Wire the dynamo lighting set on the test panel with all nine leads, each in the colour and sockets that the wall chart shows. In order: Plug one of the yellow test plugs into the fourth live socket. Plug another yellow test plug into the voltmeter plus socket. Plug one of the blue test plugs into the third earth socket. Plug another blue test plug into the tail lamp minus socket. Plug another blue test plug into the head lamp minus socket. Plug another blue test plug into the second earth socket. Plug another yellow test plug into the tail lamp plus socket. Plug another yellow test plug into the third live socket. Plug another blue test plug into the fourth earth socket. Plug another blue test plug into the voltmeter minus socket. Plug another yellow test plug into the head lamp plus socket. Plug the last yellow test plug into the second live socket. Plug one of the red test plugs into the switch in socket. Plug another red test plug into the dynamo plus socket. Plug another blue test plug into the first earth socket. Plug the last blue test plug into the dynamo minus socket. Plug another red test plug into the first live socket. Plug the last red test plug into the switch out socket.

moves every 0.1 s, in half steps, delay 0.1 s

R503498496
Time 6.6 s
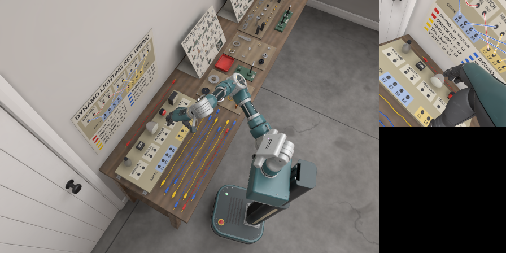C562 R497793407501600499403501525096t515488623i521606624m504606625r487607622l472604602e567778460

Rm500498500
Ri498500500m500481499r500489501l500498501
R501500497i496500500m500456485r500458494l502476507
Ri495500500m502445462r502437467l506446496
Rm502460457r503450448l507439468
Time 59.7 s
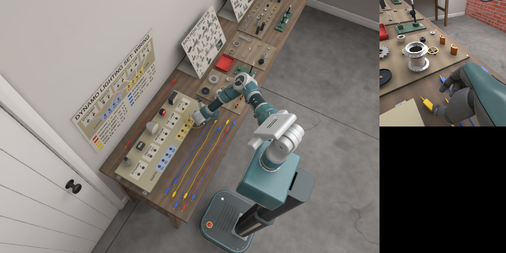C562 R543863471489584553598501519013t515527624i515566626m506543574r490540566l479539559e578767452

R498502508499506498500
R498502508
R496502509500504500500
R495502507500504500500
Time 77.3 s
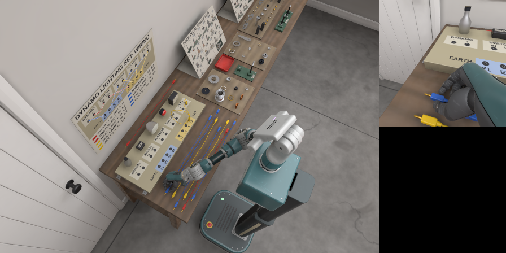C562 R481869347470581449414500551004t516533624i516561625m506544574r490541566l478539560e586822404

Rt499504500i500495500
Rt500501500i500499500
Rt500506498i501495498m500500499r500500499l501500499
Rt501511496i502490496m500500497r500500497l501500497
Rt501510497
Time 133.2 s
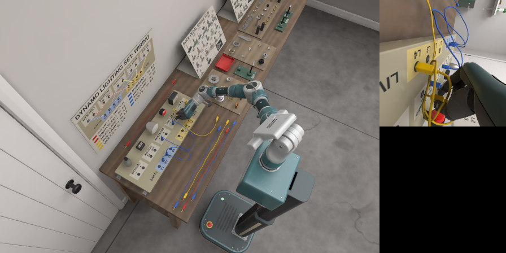C562 R492855458417556507490497401002t515534624i516556625m507545565r490543558l478541552e592780450

R501506497
R501504497
hold
hold
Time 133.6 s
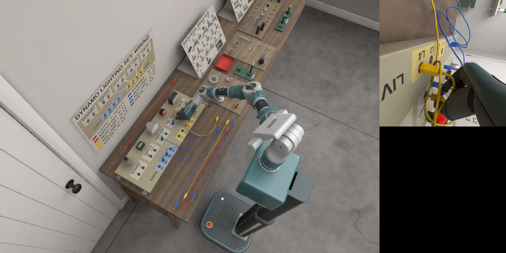C562 R492856458417556507490497401002t515534624i516556625m507545565r490543558l478541552e592782449

R502500499t501509497i502491497r500499500
R503502501t501514496i502486495
R501506502t501517495i503483494m500500499r500500499
R500512500m500500498l500500499
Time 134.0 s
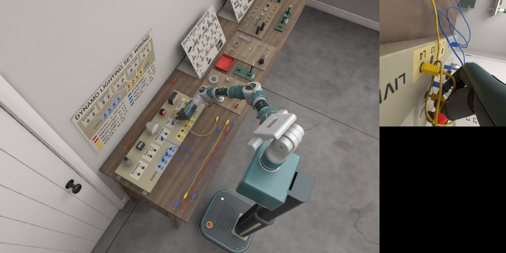C562 R492857458417556507490497401001t515535624i516556625m507545565r490542558l478541552e591782449

R500516500t502518494i504481493r500501498
R503520501t502521492i504477490
R500520504t503525490i503473487
R501520506t505527488i501470485
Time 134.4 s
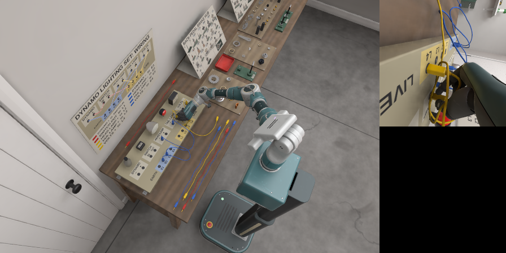C562 R492859458417556506490497401000t512536624i519557626m507545563r490543556l478541551e589784448

R499520507t507530486i505467482
R498520508t509533484i508464480
R501520506
R504518507
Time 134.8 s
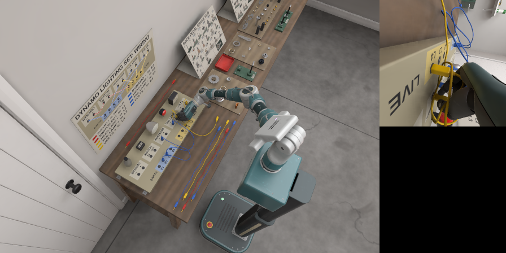C562 R492860459417555506490496401000t509538623i516557626m507545563r490543556l478541551e587785446

R504516507
hold
hold
R501504502t509529487i507466483
R501498497t507514495i503482492m500501503r500498503l500500502
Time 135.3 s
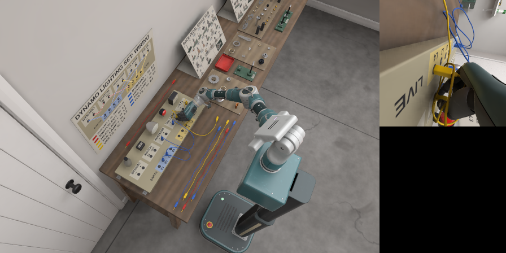C562 R492861459417555506490496401000t509538623i516558626m507545563r490543556l478541551e587786446

R500498496t505497500i500501498m500497506r500499505l501497505
R501498497t505490501i499509499m500499506r500498506l501498504
R508488498503500498500t505489501i499509499
R516474496505500493500t503490501i499508500m500500502r500500502l500500502
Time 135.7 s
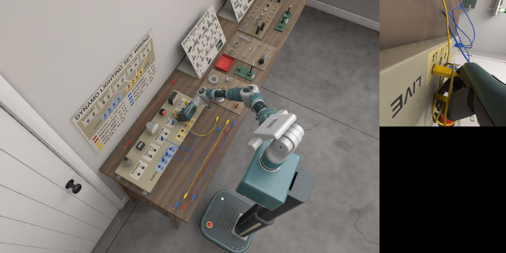C562 R492861459417556507490497401003t514534624i516561625m507543569r490541561l478539555e589785447

R527454494515500478500t501496500i500503500m500500502r500500502
R538440495522498462500t499500500i500500501m500500502r500500502
R550436495526496449500t499502500m500500502r500500502l501500502
R558444497525492442500m499500502r500500502
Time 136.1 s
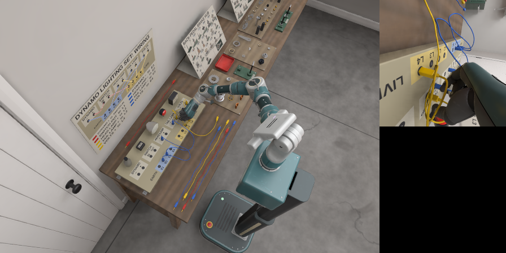C562 R497854459426567512491508401015t516525624i515568625m507543571r490540564l478539557e596773453

R564456501524486441500m499500502
R572468501521480440500m500500502l500500501e478432510
R576478501519474439500
R577484503517470440500
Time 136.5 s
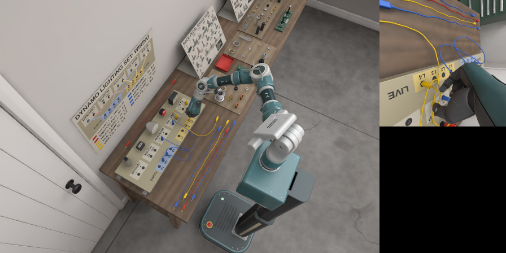C562 R512846459456588520507526404013t515527624i515567626m506543573r490541566l479539559e596755458

R577494503514464444500
R576502501514458447500
R577510498513454449500
R576518497515452453500
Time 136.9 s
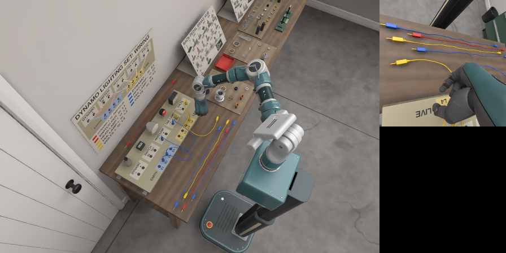C562 R529845460487596524541527413013t515527624i515567626m507543574r490540566l479539559e589749458

R574526498516450455500
R571536497517450456500e470530492
R562546495518450458500e468550488
R552554494518450462500e466556485
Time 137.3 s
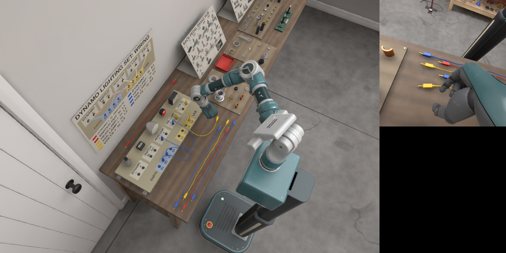C562 R545850461507594534575518436013t515527624i515567626m507543574r490540566l479539559e583751456

R533556493518452467500e459558479
R521552493515460473500e461556479
R510538494511474482500
R507524496
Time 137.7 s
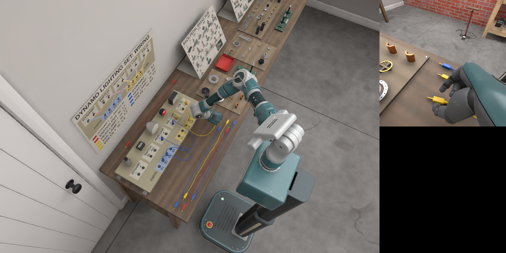C562 R553861461514586549594503466013t515527624i515567626m507543574r490540566l479539559e575763453

R503512496502496499500
hold
hold
hold
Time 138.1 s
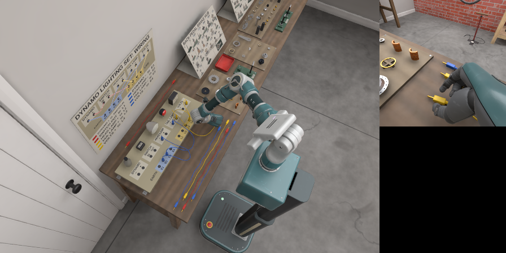C562 R554865461514584552596501472013t515527624i515567626m507543574r490540566l479539559e573765451

R503500496
R504504495
R506508494499500498500
R505508493
R505508493
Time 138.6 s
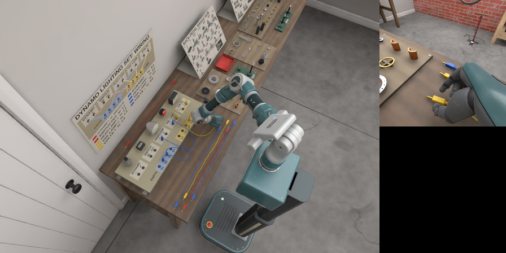C562 R554866460515585551596500472013t515527624i515567626m507543574r490540566l479539559e573766451

R503508494
R503510496
R501510497
R501510497
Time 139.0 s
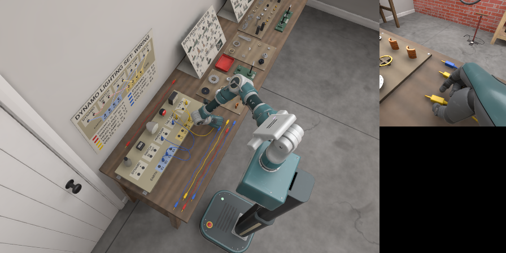C562 R555868460515585551596500471013t515527624i515567626m507543574r490540566l479539559e573767451

R501510497
R501510497
R501510497
R501498497i500499499
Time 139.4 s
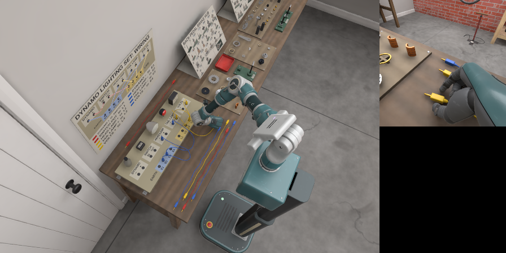C562 R555870460515584551596500471013t516527624i515567626m507543574r490540566l479539559e572769450

hold
hold
hold
hold
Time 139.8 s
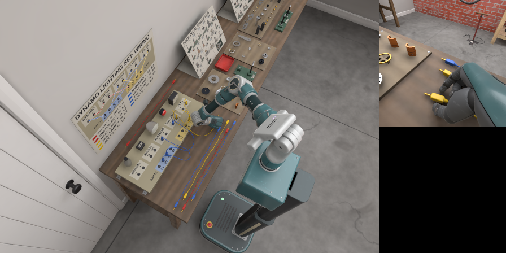C562 R555870460515585551596500472012t515527624i515566625m507543574r490540566l479539559e572769450

hold
Rt500504500i500498500
Rt500505500i500497500
R502500499
Rt500504500i500497500
Rt499504500i500497500
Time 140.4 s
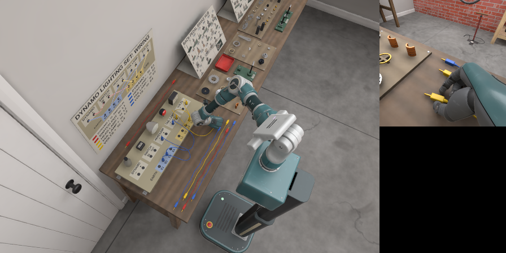C562 R555870460515585551596500471007t516531624i515564625m507543574r490540566l479539559e572769450

Rt499504500i500497500
Rt499505500i500496501
Rt499505500
Rt499504500i500497500
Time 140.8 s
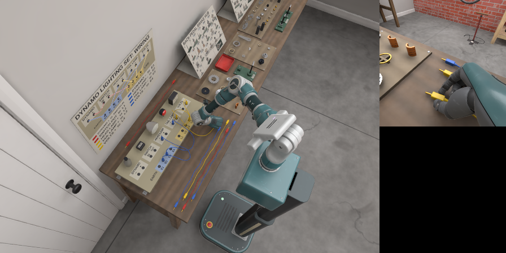C562 R555870460515585551596500472002t516535625i515561626m507543574r490540566l479539559e572769450

Rt500506498i501495498m500500499
Rt500511496i502490496m500500497r500500497l500501498
Rt500514494i502486494l501500497
Rt500509497i502491497m500500497r500500497l501501497
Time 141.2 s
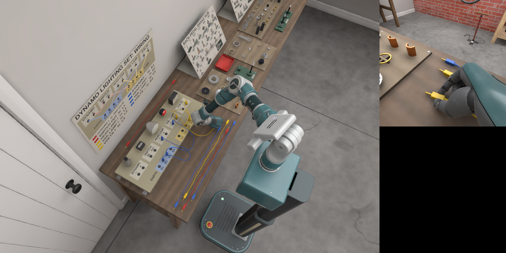C562 R555870460515585551596500471000t516536625i516559626m507543573r490541565l478539559e572769450

Rt500506498i501495498m500500497r500500497l501501498
Rm500500497r500500497l500500498
Rm500500497r500500497l500500498
Rm500500497l500500498
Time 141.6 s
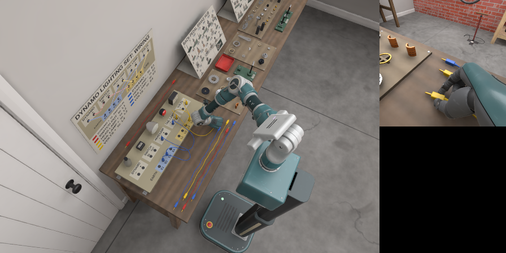C562 R555870460515585551596500471000t516536624i516559625m507543569r490541561l479540556e572769450

hold
Rm500501498r500501499l500501499
R500496496
R501490493
R500480491498502505500
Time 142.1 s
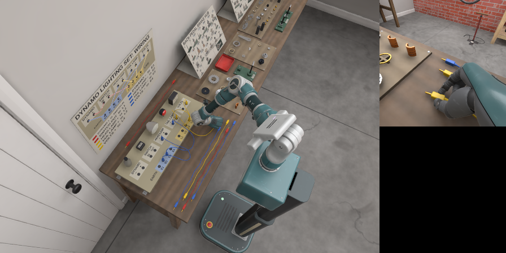C562 R555870460515585551596500472000t516536624i516559625m507544566r490541559l478541553e572769450

R496464489492510518500
R490454487485518531500
R483448486481526540500r499501499
R476450486480530546500
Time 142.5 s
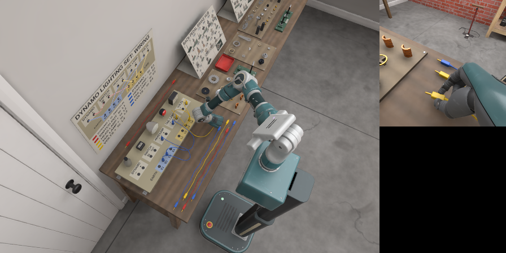C562 R553864458508589546593509465001t516536624i516559625m507545566r490541559l478541553e579763454

R467454486478534547500i501493498
R460460486478536547500m500500499l500500499
R455464486480538546500t501507498
R455468486482540546500t501509497i501491497m500500499r500501499
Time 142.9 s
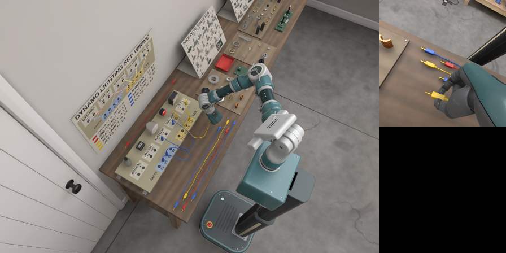C562 R546854455487594532575530442000t516536624i516559625m507545565r490542558l478541553e596756457

R455472484481540545500t501510497i501490497m500500498l500501499
R452476483481540545500t501511496i502488496r500501498
R449478483481542545500t501513496i502487496
R447480484483542544500t501514495i502486495
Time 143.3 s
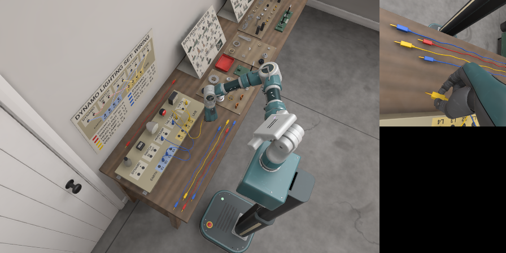C562 R535848452466590527543540419000t516537624i516559625m507545563r490543557l478542552e607754457

R449484483482542542500
R446486482482544542500
R444490481484544541500
R445494480484544541500
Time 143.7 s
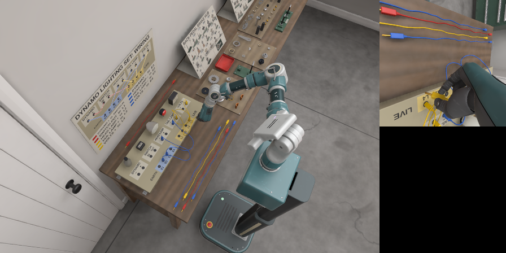C562 R523844449449581530504536407000t516537624i516559625m507545563r490543556l478542551e614755456

R444498478485544543500e499512498
R447506479485546543500
R453518481487544542500
R464532481486542537500
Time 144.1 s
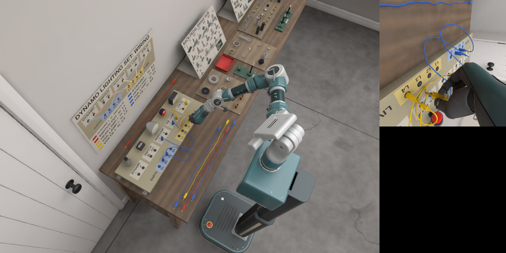C562 R511843447439568540464521409000t516537624i516559625m507545563r490543556l478542551e614757456

R479536482488534532500
R493534483491526525500
R502526487497514515500
R500514491499506507500t502510497i502489497l501500499
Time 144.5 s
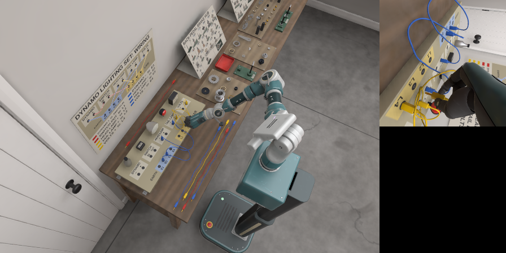C562 R506850446436558551439503420000t516537624i516559625m507545563r490543556l478542551e611766455

R500506496t501506498i501494498
Rt501505498m500500501r500500501l501499500
Rl501499501
Rr500499501
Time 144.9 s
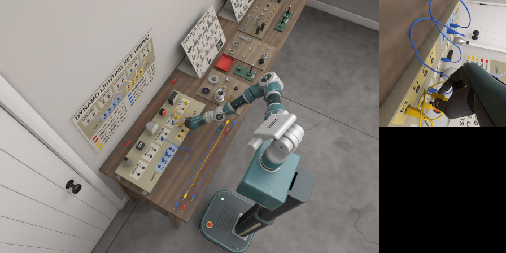C562 R506852446436556552437500422000t516536624i516559625m507545563r490543556l478542551e611768454

Rm500500501r500499501l500500501
hold
R499498494
hold
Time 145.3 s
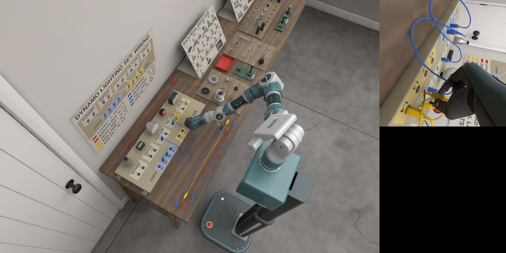C562 R506852446436556552437500422001t516536624i516559625m507545564r490542558l478541552e611768454

hold
hold
hold
hold
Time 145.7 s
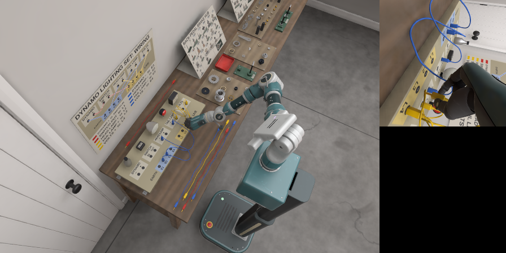C562 R506852445436556552437500422001t516536624i516559625m507545565r490542558l478541552e611768454

hold
hold
hold
R502502495
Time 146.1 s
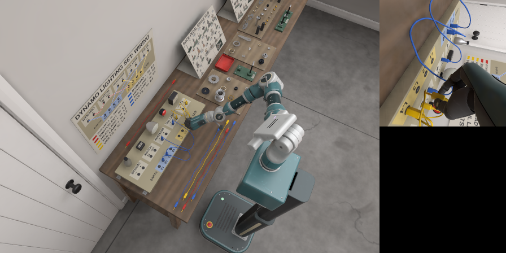C562 R506852445436556552437500422001t516536624i516559625m507545565r490542558l478541552e611768454

R502508495
R500512496
R500510496500500500500
R500508496
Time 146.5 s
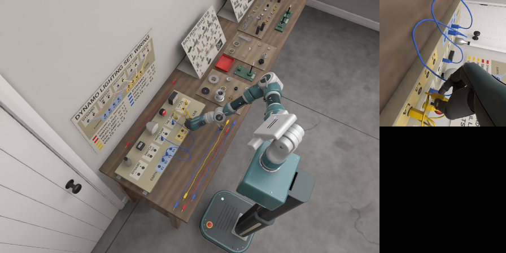C562 R506853445436556552437500422001t516536624i516559625m507545565r490542558l478541552e610769454

R500508496
R500508496
R501508497
R501506497
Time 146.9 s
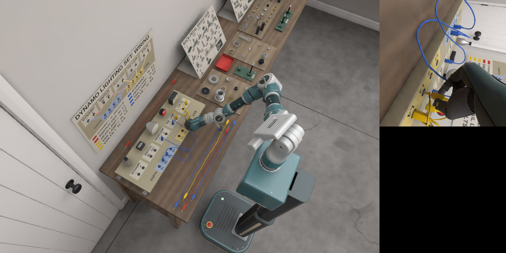C562 R506856445436556552437500422001t516536624i516559625m507545565r490542558l478541552e609770454

R500504496
hold
hold
hold
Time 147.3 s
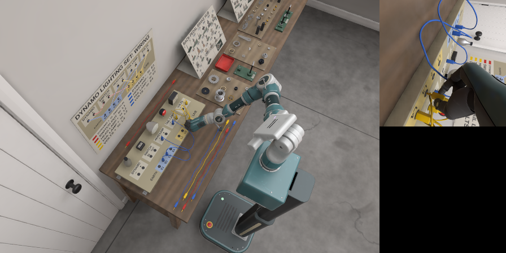C562 R506857445436556552437500422001t516536624i516559625m507545565r490542558l478541552e609771453

R503494496
R503490496499500498500
R503488496495500491500
R503490494491500484500
